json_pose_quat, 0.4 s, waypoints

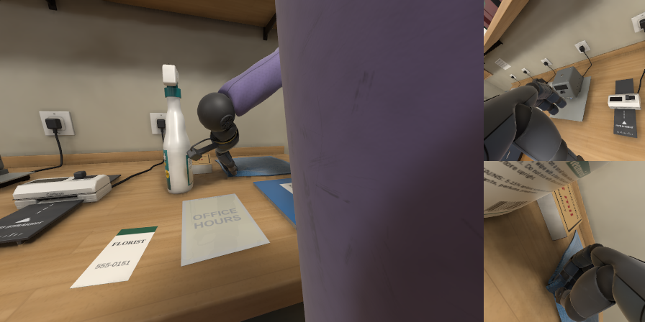R 455 -456 18, -25 -40 -88, 77 -64 8, 0, tips 18 38 101, 26 51 105, 7 51 105. L 499 -25 370, 0 0 -100, -100 0 0, 83, tips 17 11 104, 26 -92 107, 7 -92 107. Head -60 13. Camera 213 -81 155, 48 -84 -23, -87 -50 0
{"right": {"position": [0.455, -0.456, 0.018], "rotation": [0.135, 0.882, 0.404, -0.202], "gripper": 0.000, "thumb": [0.018, 0.038, 0.101], "index": [0.026, 0.051, 0.105], "middle": [0.007, 0.051, 0.105]}, "left": {"position": [0.499, -0.025, 0.370], "rotation": [0.000, 0.707, -0.707, -0.001], "gripper": 0.083, "thumb": [0.017, 0.011, 0.104], "index": [0.026, -0.092, 0.107], "middle": [0.007, -0.092, 0.107]}, "head": [-1.050, 0.231]}

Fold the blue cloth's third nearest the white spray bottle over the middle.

{"right": {"position": [0.459, -0.461, 0.015], "rotation": [0.133, 0.882, 0.404, -0.204], "thumb": [0.021, 0.060, 0.089], "index": [0.026, 0.030, 0.094], "middle": [0.007, 0.040, 0.101]}}
